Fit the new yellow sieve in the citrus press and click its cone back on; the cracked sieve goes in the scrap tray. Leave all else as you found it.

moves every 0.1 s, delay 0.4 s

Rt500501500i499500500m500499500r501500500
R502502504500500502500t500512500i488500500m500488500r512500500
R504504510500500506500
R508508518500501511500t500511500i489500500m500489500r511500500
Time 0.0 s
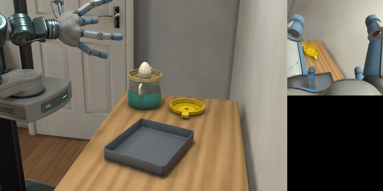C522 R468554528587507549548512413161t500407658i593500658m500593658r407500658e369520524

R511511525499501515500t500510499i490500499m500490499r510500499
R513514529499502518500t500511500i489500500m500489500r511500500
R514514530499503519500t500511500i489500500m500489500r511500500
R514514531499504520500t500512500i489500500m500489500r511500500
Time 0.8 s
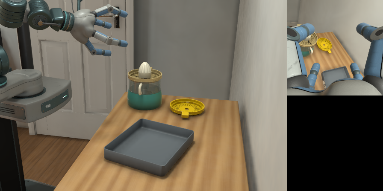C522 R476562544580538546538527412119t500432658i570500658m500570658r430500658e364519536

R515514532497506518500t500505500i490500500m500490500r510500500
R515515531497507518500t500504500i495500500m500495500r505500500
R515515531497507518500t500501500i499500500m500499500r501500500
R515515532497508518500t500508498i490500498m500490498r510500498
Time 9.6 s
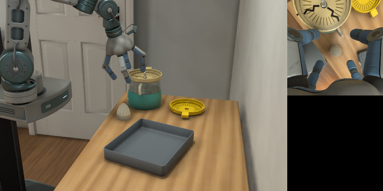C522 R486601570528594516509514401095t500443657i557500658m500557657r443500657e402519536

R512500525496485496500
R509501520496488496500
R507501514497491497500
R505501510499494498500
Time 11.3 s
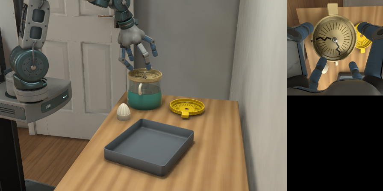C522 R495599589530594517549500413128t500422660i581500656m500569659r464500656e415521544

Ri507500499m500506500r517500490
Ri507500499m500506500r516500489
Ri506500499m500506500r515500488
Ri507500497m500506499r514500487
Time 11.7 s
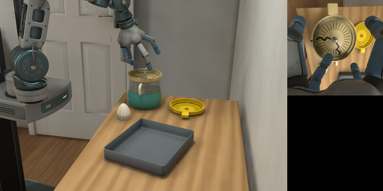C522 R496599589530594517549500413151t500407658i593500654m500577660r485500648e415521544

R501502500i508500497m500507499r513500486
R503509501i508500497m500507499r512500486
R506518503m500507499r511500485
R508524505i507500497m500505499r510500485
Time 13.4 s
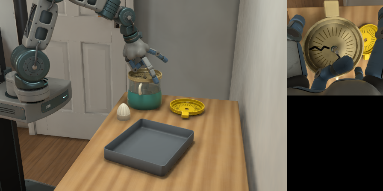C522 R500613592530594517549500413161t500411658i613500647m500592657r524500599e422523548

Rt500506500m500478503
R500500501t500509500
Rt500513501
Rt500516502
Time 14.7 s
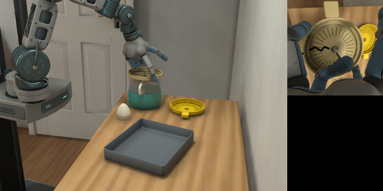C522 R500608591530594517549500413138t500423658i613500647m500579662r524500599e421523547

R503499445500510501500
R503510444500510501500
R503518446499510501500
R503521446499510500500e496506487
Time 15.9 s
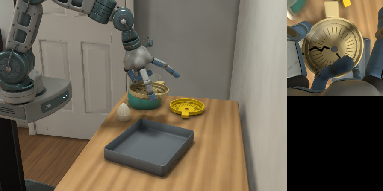C522 R503612530533594504512500401138t500423658i613500647m500580662r524500599e414524531

R502519455499509499500
R502517463499507499500
R502512473500505499500
R500508482500504499500
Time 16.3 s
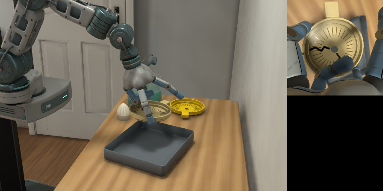C522 R504621510534594500499500400138t500423658i613500647m500580662r524500599e418528524

R500503491
hold
hold
hold
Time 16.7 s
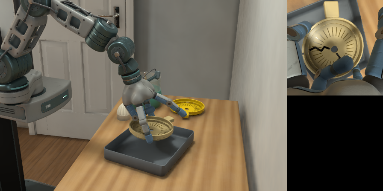C522 R504627497535594496490500400138t500423658i613500647m500580662r524500599e421531519

R500509500
R500519500
R500525500
R499525500
R499522500
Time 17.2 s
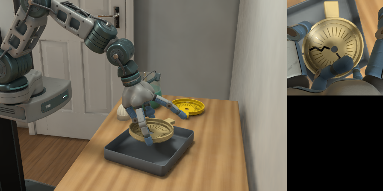C522 R504628497535594496490500400138t500423658i613500647m500580662r524500599e422531518

R500517500
R500509500
hold
R499500500
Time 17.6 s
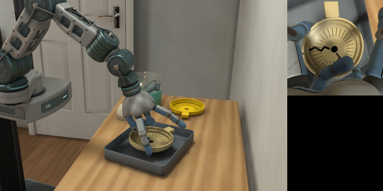C522 R504638497534594496490500401138t500423658i613500647m500580662r524500599e426535517

hold
Rt500492501m500499502
Rt500497503m500501501
Rt500500504m500499502
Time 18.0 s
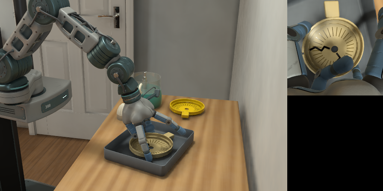C522 R504641497535594496490500400138t500423658i613500647m500580662r524500599e427536517

Rt500499503m500503500
Rt500493500m500507498
Rt500484495m500513495
Rm500516493
Rt500496497m500511495
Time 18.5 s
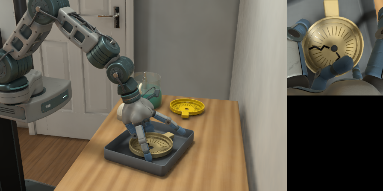C522 R504641497535594496490500400144t500418661i613500647m500581663r524500599e427536517

Rt500503500
hold
Rt500502500m500501499
hold
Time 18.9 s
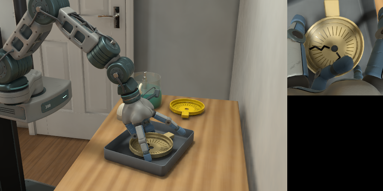C522 R504641497535594496490500400161t500404657i613500647m500595658r524500599e427536517

hold
R500490500m500500499
R501479501
R504467508500499500500e487490507
R508463518500497500500e489491510
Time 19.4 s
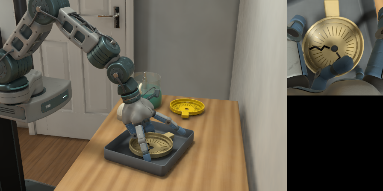C522 R504641497535594496490500400161t500408658i613500647m500598656r524500599e427536517

R513470532500495500500
R519482544501493501500
R522492550501491501500
R522496550500491500500
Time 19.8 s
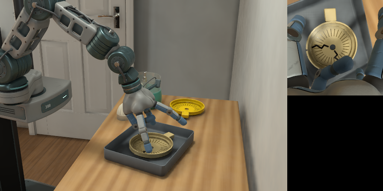C522 R506629500535594497492500400161t500408658i613500647m500598655r524500599e423532519

R521499550500491500500
R522502551500492500500
R522504551500492500500
R521504550500491499500
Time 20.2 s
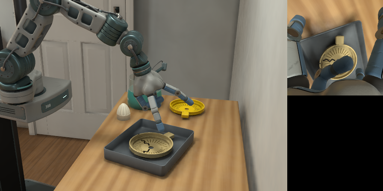C522 R514623520535594501504500400161t500408658i613500647m500598655r524500599e428530527

R521504550500491499500
R522504550501492499500e520512519
R521504550501492499500
R520504548500492499500
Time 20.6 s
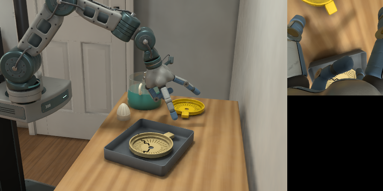C522 R524625542534594506516500401161t500408658i613500647m500598655r524500599e437532535

R518504542500493499500
R515504535500494499500
R510502524501495499500
R507500517
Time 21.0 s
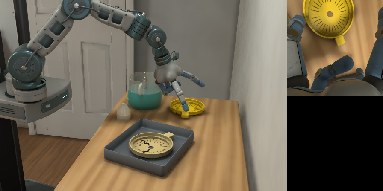C522 R533626563534594510528500404161t500408658i613500647m500598655r524500599e446537544

R504500509
hold
R500500499500499500500
hold
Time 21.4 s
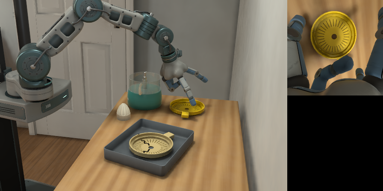C522 R539628575534593513535500406161t500408658i613500647m500598655r524500599e452540550

hold
R503510501
R506519502
R509526503
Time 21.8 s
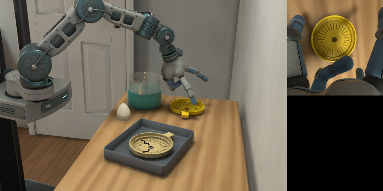C522 R539628575534593513536500407161t500408658i613500647m500598655r524500599e452540550

R510526503
R508523502
R506517502
R503508502
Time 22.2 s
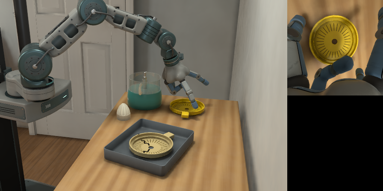C522 R541634576533593513536500407161t500408658i613500647m500598655r524500599e456543551

R501502500
hold
hold
Rt500508500m500493502
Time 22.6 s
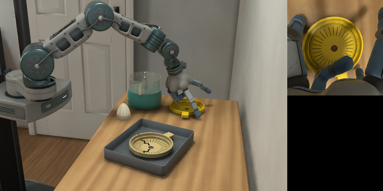C522 R544642577534593513536500407161t500408658i613500647m500598655r524500599e460548552

R500500500499501500500m500492503
Rt500509500m500479507
R499500501500500500500t500507500m500479506
Rm500478505
Rm500478504
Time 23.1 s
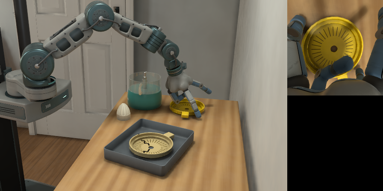C522 R544642577534593513535500406160t500415658i613500647m500593657r524500599e460547553

Rt500503500m500478503
Rt500507500m500478502
Rt500512501m500478502
Rt500518502m500478501
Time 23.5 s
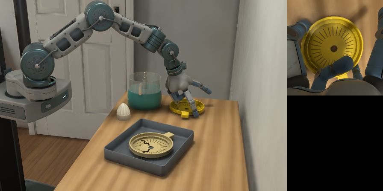C522 R544642577534593512535500406139t500419657i613500647m500576662r524500599e460547553

Rt500523503
Rt500526503
R500499500
R500490500
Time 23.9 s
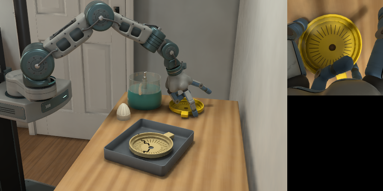C522 R544642577534593512535500406136t500417656i613500647m500572663r524500599e460547553

R500479500
R499465500
R496454501e485484496
R492448503500499500500
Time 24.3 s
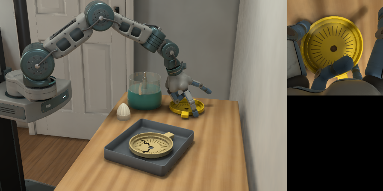C522 R544639577534593512535500406136t500422657i613500647m500577662r524500599e460547553

R487448504
R481451507500499500500
R474454509500498501500
R466460511500498501500
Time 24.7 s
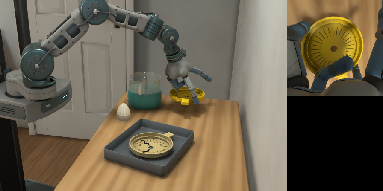C522 R542623578534593513536500407136t500422657i613500647m500577662r524500599e454540551

R460468513500498501500
R455476515500497500500
R453483516500496500500
R453491515500497501500
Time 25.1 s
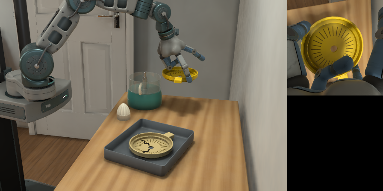C522 R532603581534593514538500407136t500422657i613500647m500577662r524500599e442530550

R456499515500497501500
R464510512
R474518509500498501500
R486519505
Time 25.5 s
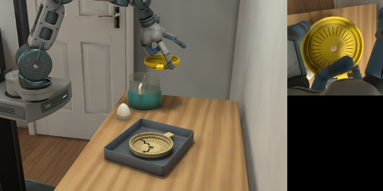C522 R512595588534593515542500409136t500422657i613500647m500577662r524500599e426523548

R494515502
R498509500
hold
hold
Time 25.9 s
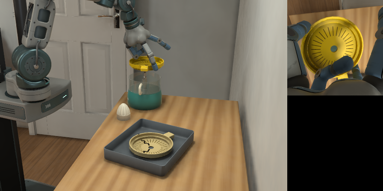C522 R500602592533593516544500410136t500422657i613500647m500577662r524500599e419521547

hold
R500500499
R500502497
R500503497
R500504498
R500505500
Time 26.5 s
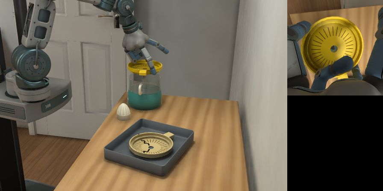C522 R500604592532593516544500410136t500422657i613500647m500577662r524500599e419522547

R500506500
R500506500
R500505500
R500505500
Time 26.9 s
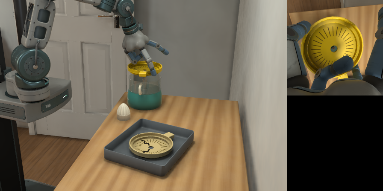C522 R500605592532593516544500410136t500422657i613500647m500577662r524500599e420522547

R500506500
R500506500
R500505500
R500505500
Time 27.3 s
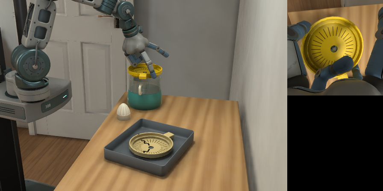C522 R500608592532593516544500410136t500422657i613500647m500577662r524500599e420522547

R500505500e499503500
R500506500e499504500
R499506499
R500504500
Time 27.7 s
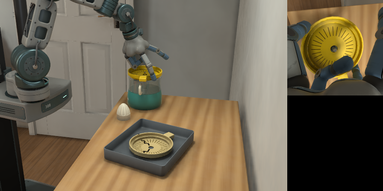C522 R500610592532593516544500410136t500422657i613500647m500577662r524500599e421522548

hold
hold
Rt500489500m500501501
Rt500492502m500511498
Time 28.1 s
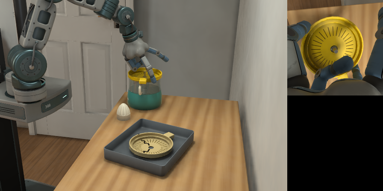C522 R500613592532593516544500410136t500422657i613500647m500577662r524500599e421524548

Rt500494502m500520493
Rt500490499m500521492
Rt500494499m500521491
Rt500497499m500517491
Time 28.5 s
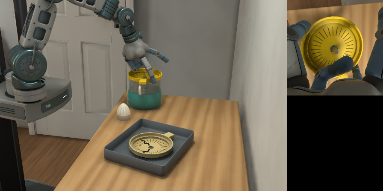C522 R500613592532593516544500410145t500416658i613500647m500579662r524500599e421524548

Rt500502500m500515492
Rm500509494
hold
hold
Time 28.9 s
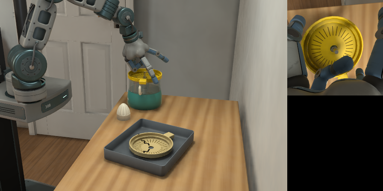C522 R500613592532593516544500410161t500408658i613500647m500604653r524500599e422524548

R500490500t500511500i469500511m500470510r468500544
R499479499500501500500r427500559
R496468495501504501500t500510499i472500508m500473508
R493464490502508502500t500510499i483500502m500483502r447500524
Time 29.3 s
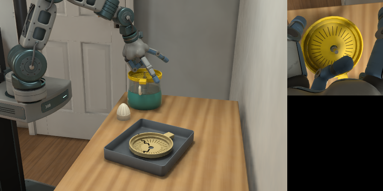C522 R500612592532593516544500410161t500411658i612500647m500612647r523500599e422524548

R490474483503512502500t500511500i486500501m500487501
R487488478504516503500t500512500i487500500m500487500
R485499477504517504500t500512500i487500500m500488500
R485503477504517504500t500512500i488500500m500489500
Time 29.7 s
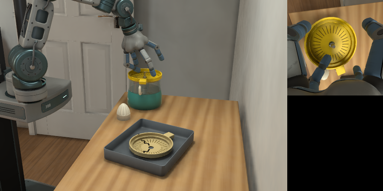C522 R499601590532593516539502408140t500424657i581500657m500582657r459500657e417521545

R485507476504518503500t500512500i488500500m500488500
R484508476504518503500t500511500i488500500m500488500
R484510476504517503500t500505500i488500500m500488500
R485512477504517503500t500501500i495500500m500494500
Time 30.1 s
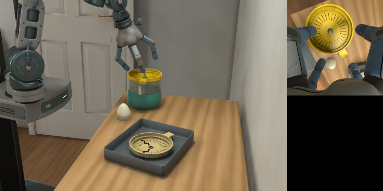C522 R493598580532594514515509402110t500439657i566500657m500568657r451500657e409520540

R485513477504518503500t500509498i487500498m500487498r513500497
R485515477504518503500t500502500i496500500m500496500r499500500
R485518477504517503500t500509499i486500498m500487498r511500498
R486522477503516502500t500497501i501500501m500500501r493500501
